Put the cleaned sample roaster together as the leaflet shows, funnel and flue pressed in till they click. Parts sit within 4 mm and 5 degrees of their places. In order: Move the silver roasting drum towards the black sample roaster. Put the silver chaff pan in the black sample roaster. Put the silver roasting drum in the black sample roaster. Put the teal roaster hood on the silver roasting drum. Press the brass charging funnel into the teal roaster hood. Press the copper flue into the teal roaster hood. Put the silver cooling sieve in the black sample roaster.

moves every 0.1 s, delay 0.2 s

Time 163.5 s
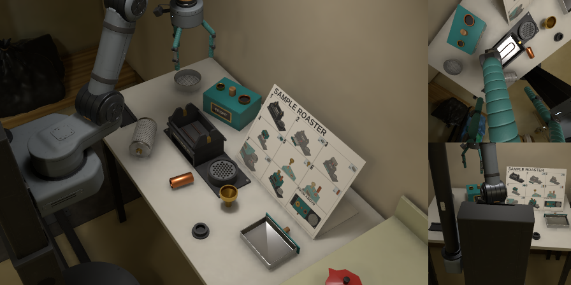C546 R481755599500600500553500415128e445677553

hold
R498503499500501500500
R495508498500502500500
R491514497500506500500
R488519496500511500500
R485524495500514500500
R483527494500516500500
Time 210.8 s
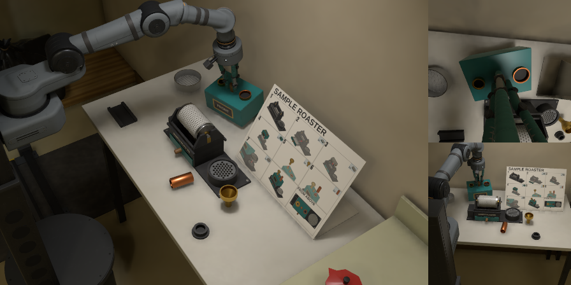C546 R519809629514599509597488481025e454723604

R494475490499502501500e493484498
R490465486499504502500
R487457482499505502500
R485454479499505502500
R483454476498506503500
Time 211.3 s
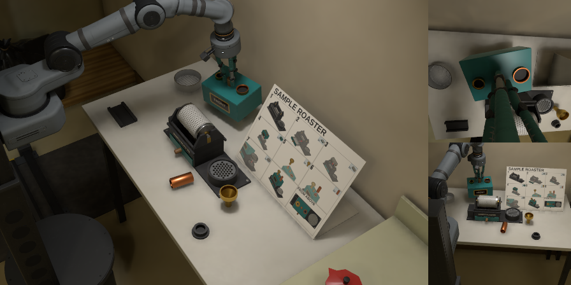C546 R516797624512599508597490476025e451716603

R482457473498506503500
R480462469499505503500
R476467466499505503500
R473474462498506503500
R471481460498506503500
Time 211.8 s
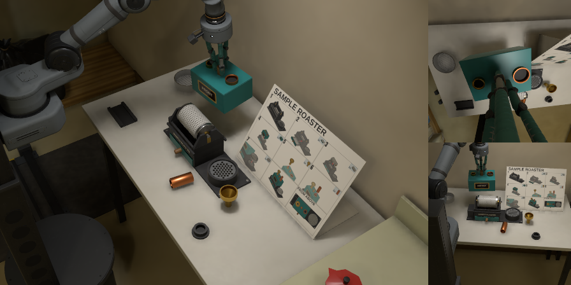C546 R504773608508600504594494466025e440694594

R471490457498506504500
R471498457498505504500
R475508463499503502500
R479516472
R488517484499501501500e496502497
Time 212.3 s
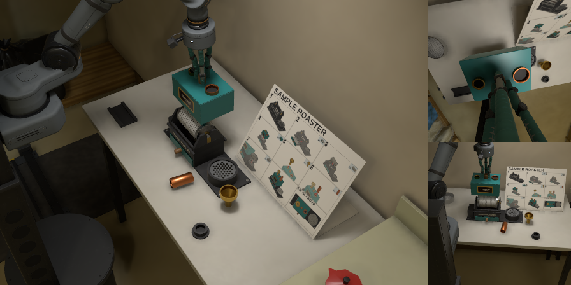C546 R490768588504600502591497458025e430684587

R496514495
R500508500499500501500
R500501500
hold
hold
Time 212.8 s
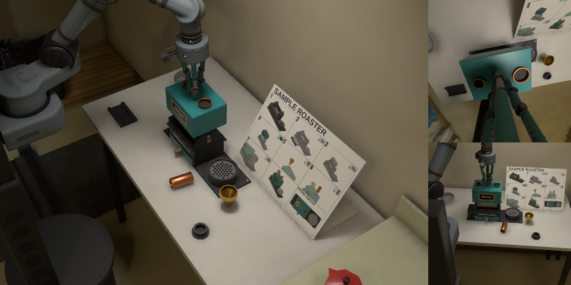C546 R486776582503600501590497457025e427683585

R499504499
R499510498
R499515499
R499517500
R499519500
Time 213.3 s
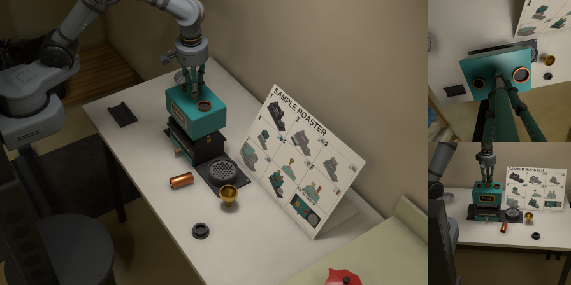C546 R486779582503600501590497457025e428684585

R499519500
R500516500
R500514500
R499511500
R499508500
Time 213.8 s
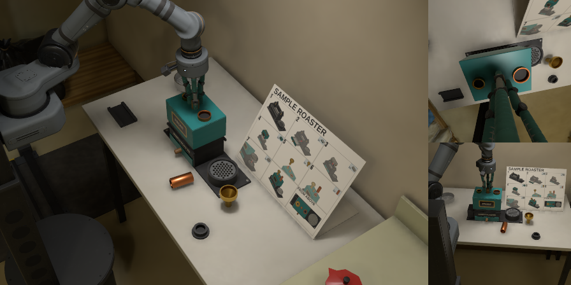C546 R486790582503600501590497457025e431688585

R500505500
R500503500
R500501500
hold
R500501500
hold
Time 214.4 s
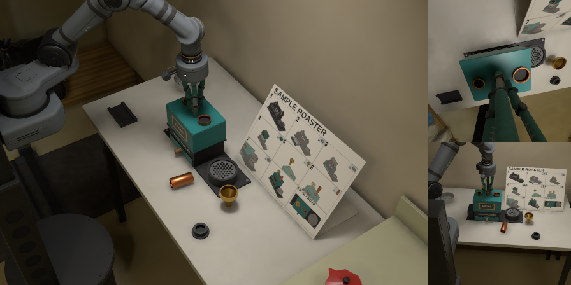C546 R485793582503600501590497457025e433689585

R500499500
hold
hold
hold
R500500500500500500515
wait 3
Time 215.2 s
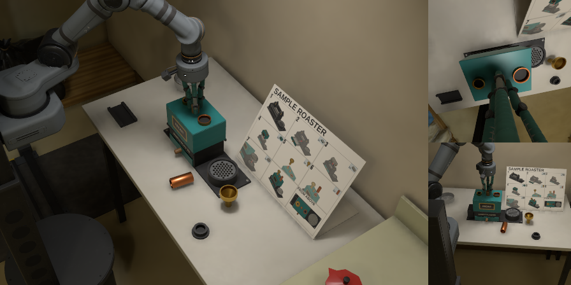C546 R485793582503600501590497457027e433689585

hold
hold
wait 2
R500495500
R500489499
R502479495
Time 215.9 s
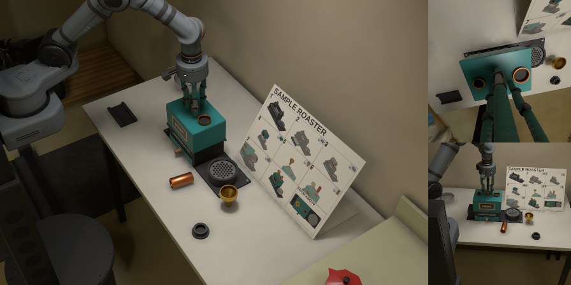C546 R485793582503600501590497457040e433689585

R505472489501501500510
R511479474501504501500
R517492461500505501519
R520503454500506501500
R520508454500506501517
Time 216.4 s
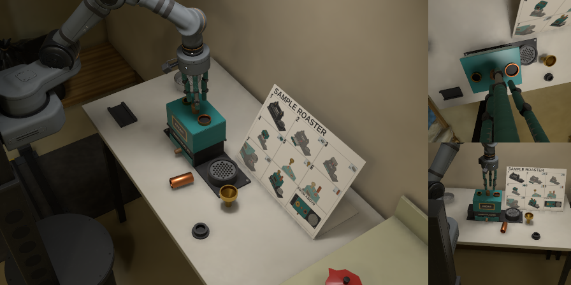C546 R489782574503600501588498453047e434687578

R520512455500506500500
R519515457500506500514
R519519458500507500500
R518522459500507500506
R517525460499506500500
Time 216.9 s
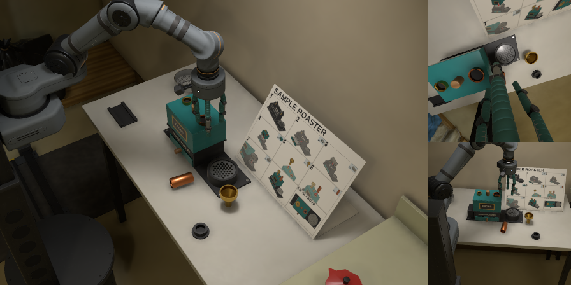C546 R498787551501600501583499445072e443693565

R517527461499506500500
R517529464500506499500
R516531465500506499500
R514530469500506499500
R512527474500505499500
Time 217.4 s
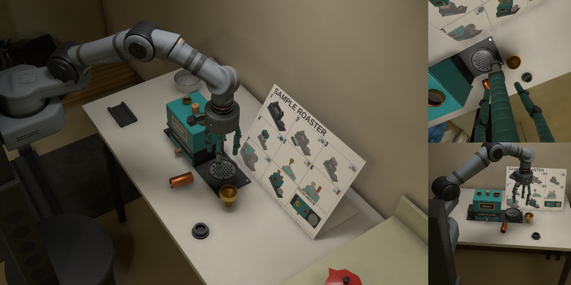C546 R507801529500600501576501435078e455708548

R508519483499503499500
R505512490499502499500
R503505496
hold
hold
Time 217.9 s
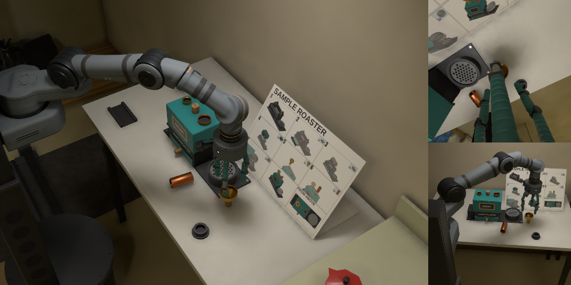C546 R512814517500600500570501429078e460721538

hold
R500505501
R501511501
R501517500e502515501
R500521500
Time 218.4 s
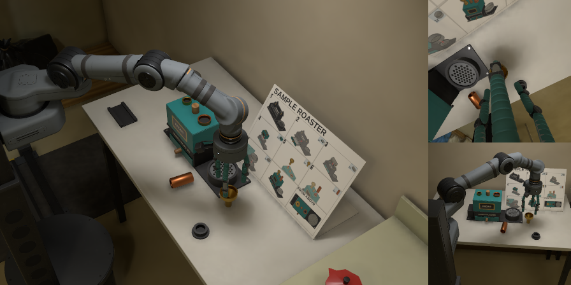C546 R512815517500600500570500429078e460722538

R500522501
R500519500
R500515500
R500511499
R500506499
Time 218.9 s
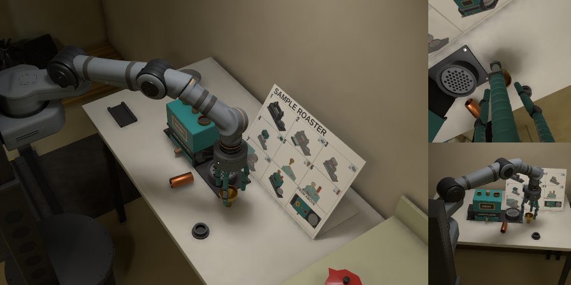C546 R512826517500600500570500429078e462731538

hold
hold
hold
R500500500500500500460
R500500500500500500460
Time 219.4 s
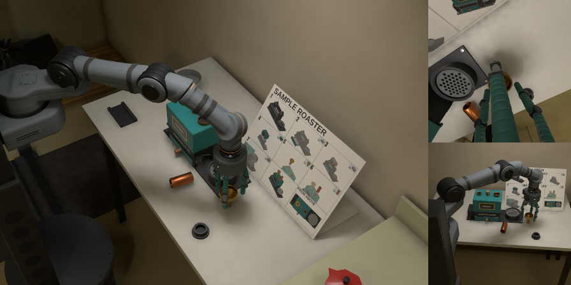C546 R512828517500600500570500429078e462732538

R500500500500500500460
R500500500500500500460
R500500500500500500460
R500500500500500500490
R500500500500500500490
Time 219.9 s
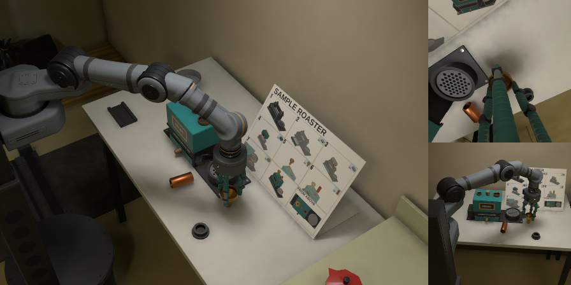C546 R512828517500600500570500429057e462732538

R500500500500500500490
hold
hold
hold
hold
